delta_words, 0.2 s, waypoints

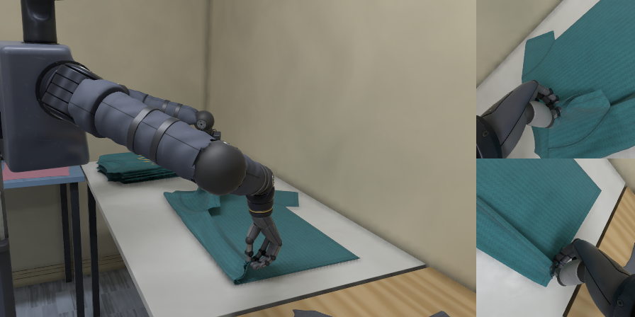R 56 553 1019, -45 87 -22, 78 50 37, 0, tips 17 48 120, 20 61 126, 4 55 124, -12 53 122, -27 55 109. L -71 510 1502, -32 94 -15, -84 -35 -41, 0, tips 18 -47 121, 23 -61 125, 5 -56 123, -13 -55 121, -28 -57 109. Base. Camera 603, 1 27 96, 100 -5 0

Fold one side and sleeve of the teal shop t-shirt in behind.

R right 4 down 7 away 2 tipleft 2t503523487i500480492m501494497r500500500l500500500 L right 12 down 18 away 5 tipleft 1t502479488i498519492m500504498r500499500l500499500
